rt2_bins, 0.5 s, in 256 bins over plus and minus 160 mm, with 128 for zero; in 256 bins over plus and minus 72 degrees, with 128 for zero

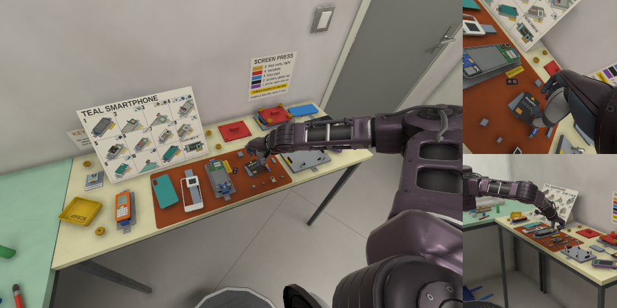R 502 -255 55, 0 -1 -100, 97 25 0, 17, tips 14 19 91, 14 60 91, 5 36 62, -9 34 55, -18 33 50. Base. Head -20 49. Camera 124 -30 579, 62 -23 -75, -34 -94 0

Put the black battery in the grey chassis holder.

0 129 126 128 128 128 123 200 128 127 130 128 130 131 128 128 130 128 128 128 128 128 128 128 128 128 128 128
